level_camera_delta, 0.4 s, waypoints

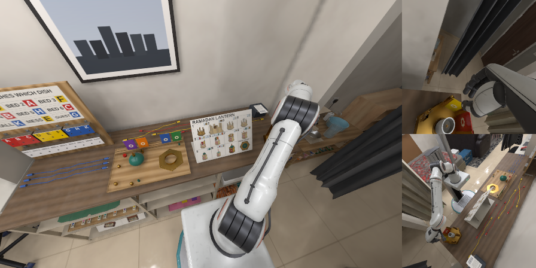R 641 622 635, 3 100 0, 98 -3 -20, 16, tips 21 47 177, 33 85 178, 9 85 178, -14 57 94, -31 55 84. Base. Head -15 48. Camera 1597, 0 74 67, 100 0 0

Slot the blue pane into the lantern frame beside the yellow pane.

R450477505499488500506t500497499i500503500m500503500r500500499l501500500 E500500
